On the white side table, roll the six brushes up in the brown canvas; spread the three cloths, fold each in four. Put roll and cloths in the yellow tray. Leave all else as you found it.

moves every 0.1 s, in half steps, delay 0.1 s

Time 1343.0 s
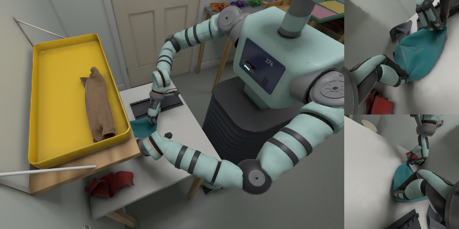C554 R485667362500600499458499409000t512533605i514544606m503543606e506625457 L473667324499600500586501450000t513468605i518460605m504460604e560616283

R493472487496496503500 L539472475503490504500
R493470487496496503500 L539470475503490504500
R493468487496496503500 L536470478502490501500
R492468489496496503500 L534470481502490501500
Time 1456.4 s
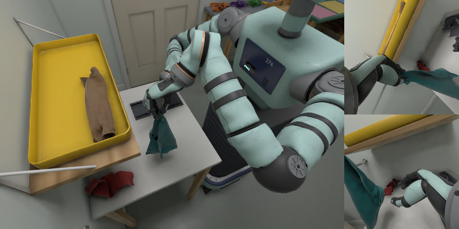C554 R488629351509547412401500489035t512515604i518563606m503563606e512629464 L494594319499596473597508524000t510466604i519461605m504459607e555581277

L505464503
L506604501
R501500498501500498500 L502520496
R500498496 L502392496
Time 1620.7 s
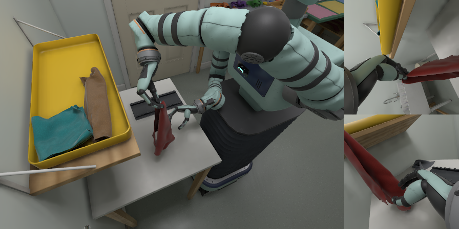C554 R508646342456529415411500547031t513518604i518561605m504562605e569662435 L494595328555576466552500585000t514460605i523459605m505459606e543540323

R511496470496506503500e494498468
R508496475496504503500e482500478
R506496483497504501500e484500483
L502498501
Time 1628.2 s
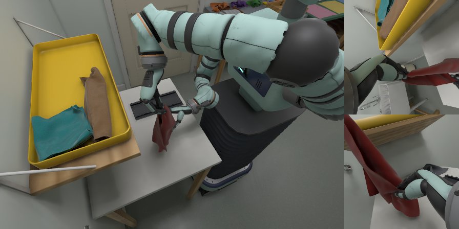C554 R503642337467540414406491532000t513533605i518541605m504539606e547661433 L497593322545589494548481585000t514459604i523459605m505458607e549536302

R494478521512484504500 L510496485524496510500e517516444
R493478519513486502500 L509496487521496511500
R494478517513486502500 L507498486522496509500
R494478517513486502500 L509498487522496509500
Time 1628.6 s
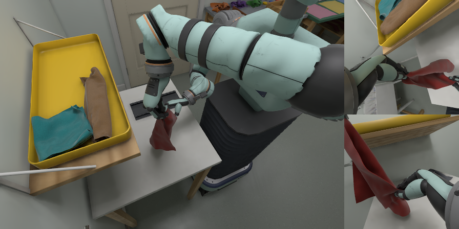C554 R501638342476548415403486520000t513533605i518541605m504539606e541660438 L498593319538592512548470582000t513459604i523459605m505458607e554538290

R494478517513486502500e462484517 L508500488521494511500
R494476517513486502500 L508500488521494511500
R494476517513486502500 L508500488522496509500
R495478515513486502500 L508500488521496508500
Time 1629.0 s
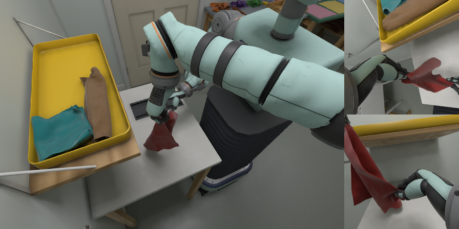C554 R500634346485555418402483507000t513533605i518541605m504539606e533656441 L499593317530591529548460578000t513459604i523459605m505458607e559541280

R495478515512486504500 L508500488520496510500
R493476514510486503500 L507502490521496511500
R493476514511486501500 L507502490522496509500
R493478514513486502500 L508502493522496509500
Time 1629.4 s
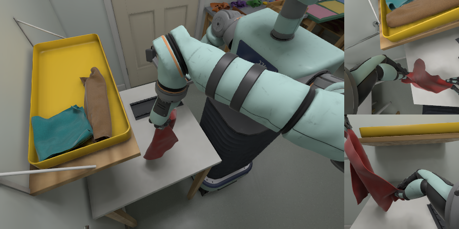C554 R498630349492562422402481495000t513533605i518541605m504539606e526653443 L500594314522587544549451572000t513458604i523459605m505457607e565545271

R491476513513486502500e457472510 L508504493521496511500
R490476511513486502500e454468511 L507506490521496511500
R490476511513486502500e458468508 L506506492522496509500
R490476511513486502500 L507508495522496509500
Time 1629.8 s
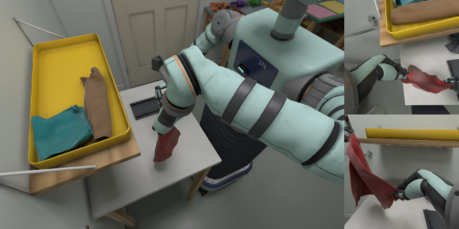C554 R496625352500569428403481482000t513533605i518541605m504539606e518647445 L501595313514580558551444565000t513458604i523459605m505457607e571550264

R488478510513486502500 L508508493521496511500
R489476508513486502500 L508508493521496511500
R489476508513486502500 L507508495522496509500
R489476508513486502500 L504510496522496509500
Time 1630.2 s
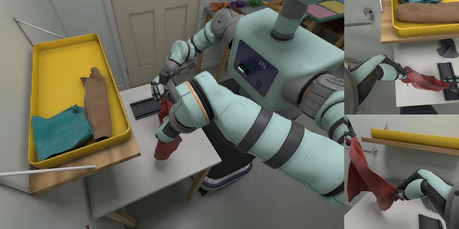C554 R494621354506576435406482470000t513534605i518541605m504539606e509640447 L502597312506570571554437557000t513458604i523459605m505457607e578556258

R489476508513484502500 L505510498521496511500
R487474507513484502500 L505512498523496512500
R487472504514482503500 L505514498525496512500
R487472504514482503500 L505514498528496512500
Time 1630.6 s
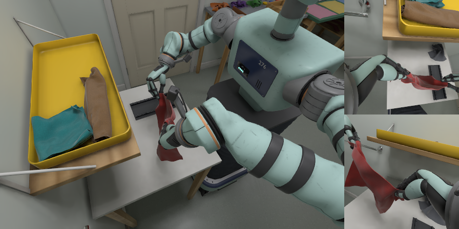C554 R491617356512582444411485458000t513534605i518541605m504539606e502631448 L502600311499557582557433547000t513458604i523459605m505457607e584562253

R487472504514484503500 L505516498528494512500
R487472504514484503500 L505516498525494512500
R487474503513484502500 L506514501523496512500
R489476504510486503500 L506512501522496509500
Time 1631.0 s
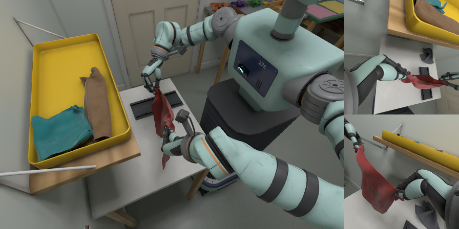C554 R488611357517588456417489445000t513534605i518541605m504539606e495621448 L503603311491539592562430536000t513458604i523459605m505457607e590569250

R492480503508490502500 L504510500517498506500
R495486502506492501500 L502506501511498505500
R496492503 L502500501507498504500
hold
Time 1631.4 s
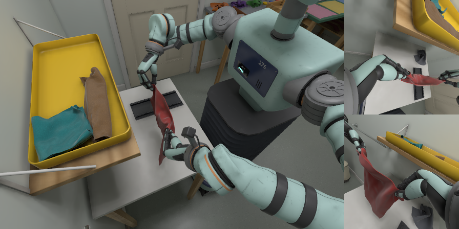C554 R486608357520591463422492437000t513534605i518541605m504539606e492615447 L503606311487526596565430528000t513457604i522460605m505457607e594574248

hold
hold
L501498503
Lt502483492
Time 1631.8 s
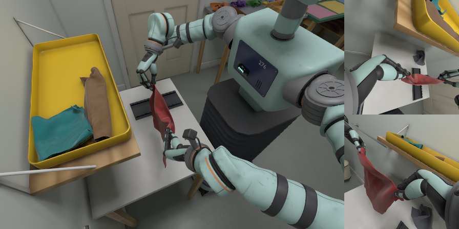C554 R485607357520591464423492437000t513534605i518541605m504539606e492615448 L503606311487525596565429527000t513456603i522460605m505457607e594575248

hold
R504496502
hold
hold
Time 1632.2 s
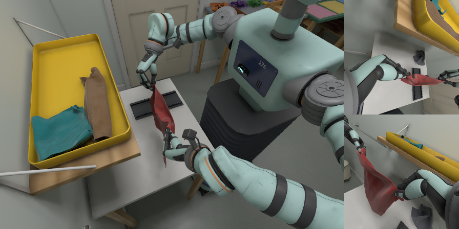C554 R485607357520591464423492437000t513534605i518541605m504539606e492615447 L503606311487525596565429527000t513456603i522461605m505456607e594575248

hold
hold
hold
hold
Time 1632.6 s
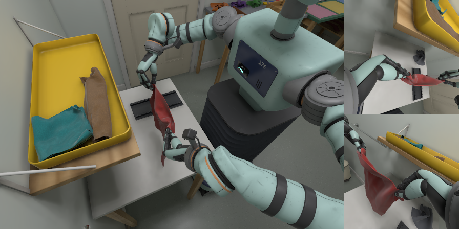C554 R485607357520591464423492437000t513534605i518541605m504539606e492614448 L503606311487525596565429527000t513456603i522461605m505456607e594575248

hold
hold
hold
hold
